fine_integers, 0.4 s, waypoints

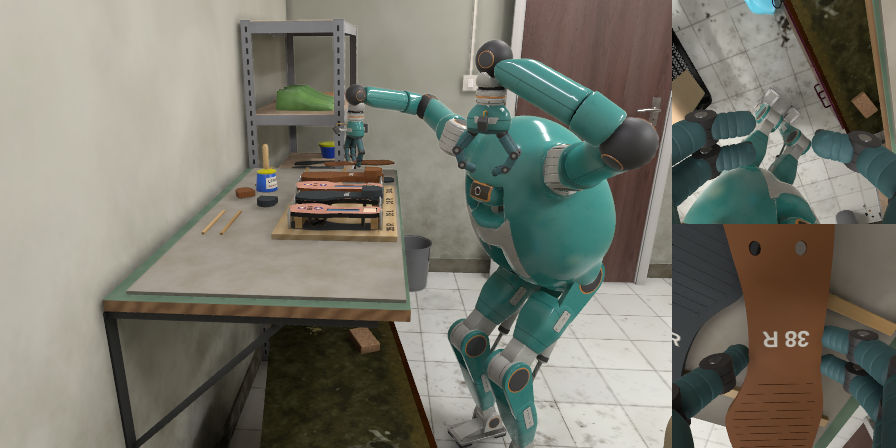R 315 -540 62, 1 -1 -100, 0 -100 1, 48, tips 0 -33 145, 12 32 146, -12 32 146. L 367 273 199, 0 0 -100, 65 -76 0, 35, tips 0 27 130, 12 -26 131, -12 -26 131. Base. Camera 1062 1178 466, -34 -88 -33, -93 37 -1
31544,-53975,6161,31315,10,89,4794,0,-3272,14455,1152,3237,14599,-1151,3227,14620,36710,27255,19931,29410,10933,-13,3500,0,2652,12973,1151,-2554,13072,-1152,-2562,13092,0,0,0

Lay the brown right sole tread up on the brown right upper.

34440,-48574,8826,30610,6833,55,3312,0,-884,13712,1151,1215,14096,-1151,1224,14110,36725,27264,19893,29432,11141,68,3500,0,2615,12965,1151,-2482,13057,-1151,-2508,13078,18,-3,0
